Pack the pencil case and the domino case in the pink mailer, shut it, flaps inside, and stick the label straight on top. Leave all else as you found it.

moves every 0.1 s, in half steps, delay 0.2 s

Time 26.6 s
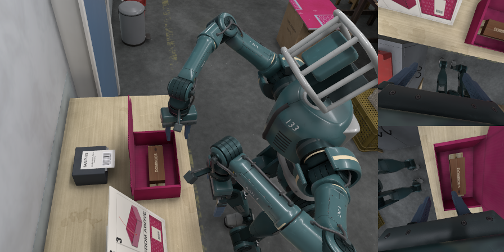C550 R502711416500600495402499481051e537646484 L531703355500600500489500599110e582659301

R434446576492510499500
R434444576492510499500
R427452570492512499500
R420466561490514500500
R416490540490514500500
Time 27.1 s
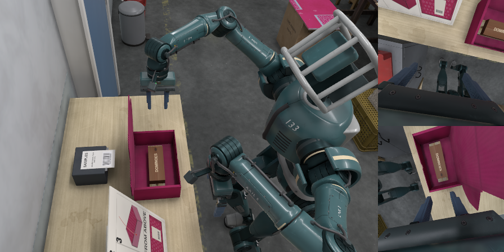C550 R484696437501599486400500491044e538647495 L531703355500600500489500599110e582659301

R419512522490514500500
R437518509492512501500
R459514503494510501500
R480506500
hold
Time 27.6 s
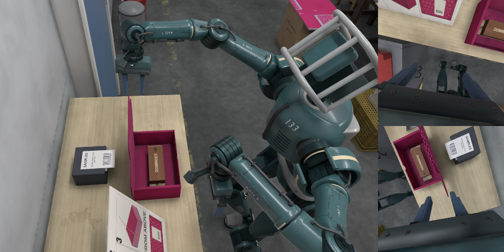C550 R463694447499597477400500503044e532656487 L531703355500600499489501599110e582659301

R498500500500500500500
hold
hold
hold
hold
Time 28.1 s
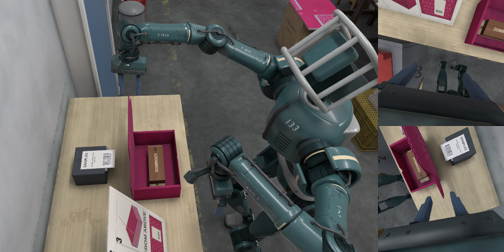C550 R460695447499597476400500506044e531658484 L531703355500600500489501599110e582659301

hold
R498500498
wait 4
L498500500
L491500503501500504500
L481500505503502509500
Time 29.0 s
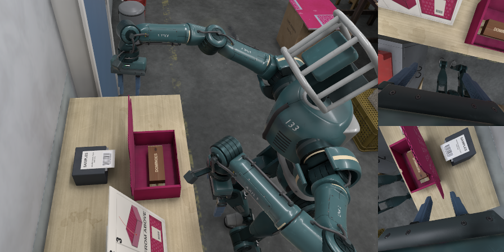C550 R460695447499597476400500506044e531658483 L531703355500600500489501599110e582659301

L473500505506502513500
L462498507507502518500
L452496508508504522500e500500500
L443494510508506526500e502498498
L435490511509506532500e502500498
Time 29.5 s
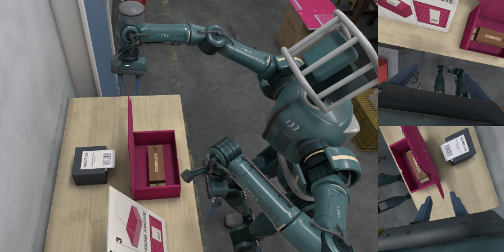C550 R460695447499597476400500506044e531658483 L525703356491600503490496599110e582660301

L427484511510508536500e500504498
L419476510509510540500e501506496
L415468509508510546500e501506496
L413460509507512550500e503506496
L411448509505516554500e503506496
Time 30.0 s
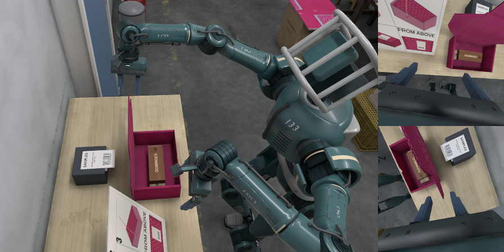C550 R460695447499597476400500506044e531658483 L506700358462592512500487599110e581660301

L413438507502518557500e501508496
L417428508499520561500e501508496
L425418509497524564500e501508496
L435410511492526566500e501508496
L449406513490526567500e501508496
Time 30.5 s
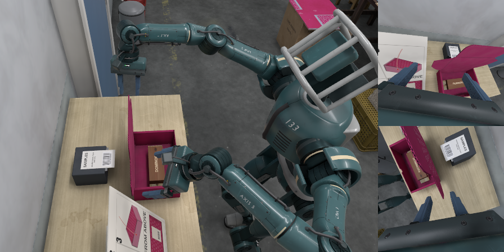C550 R460695447499597476400500506044e531658483 L483685360426563523522490597110e581661301

L464404518486528569500e501510496
L480404521481530570500e501510496
L495406526479530571500e501510496
L511412530473532574500
L528418537462534578500
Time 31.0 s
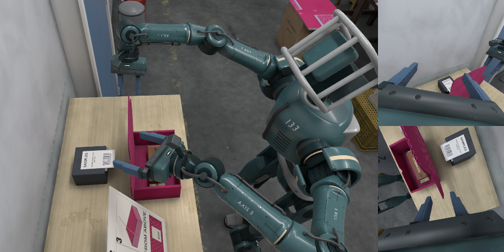C550 R460695447499597476400500506044e531658483 L471661365410515542544523587110e581663300

L543426544451534583500
L557438555439534589500e491496506
L564460560431532591500
L564488560427530589500
L564510554426530584500
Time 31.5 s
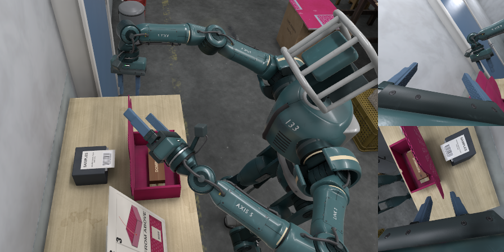C550 R460694447499597476400500506044e531658483 L479640376433479571528582550110e580663300

L557534543425532578500
L550554527426532572500e487486514
L541568511427532566500e488490512
L532576493427534558500e487488514
L524578478428532550500e489486514
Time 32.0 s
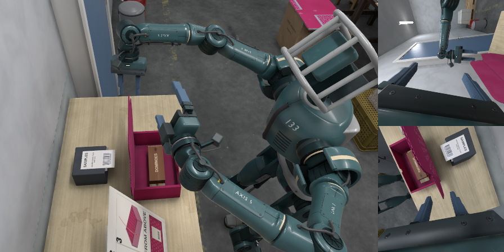C550 R460695447499597476400500506044e531658483 L495645389470503595461591485110e577659304

L517578464429530542500e491486515
L509574451433530535500e491486515
L505566440436528529500e492486513
L501556435441526524500e494486513
L500544431444522516500e494488513
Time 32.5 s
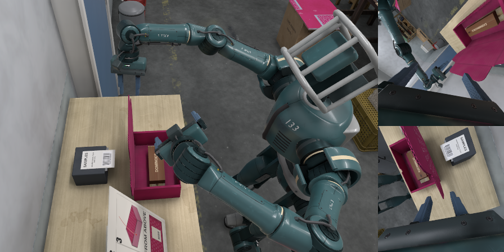C550 R460695447499597476400500506044e531659483 L501665382486555583420543458110e575656307

L500536431449518511500e494488511
L501528435454516508500e496490509
L503520438459514505500e496490509
L502512445465512502500e496492509
L501508451471510501500e497494508
